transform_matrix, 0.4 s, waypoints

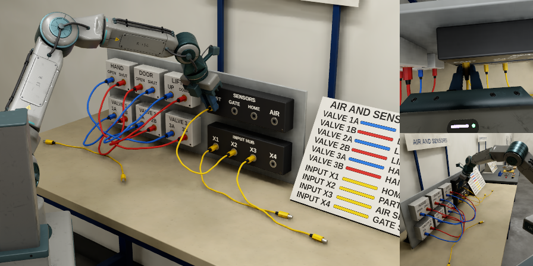R 418 -563 207, 29 -39 -87, -79 -61 1, 13. Base. Camera -1398 -140 847, 91 -19 -36, -21 -98 -1
matrix: 0.538 -0.792 0.289 0.418 -0.690 -0.610 -0.389 -0.563 0.484 0.010 -0.875 0.207; gripper: 0.013
base: 0.000 0.000 0.000

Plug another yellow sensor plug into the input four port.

matrix: 0.537 -0.793 0.289 0.412 -0.690 -0.610 -0.391 -0.554 0.486 0.010 -0.874 0.216; gripper: 0.024
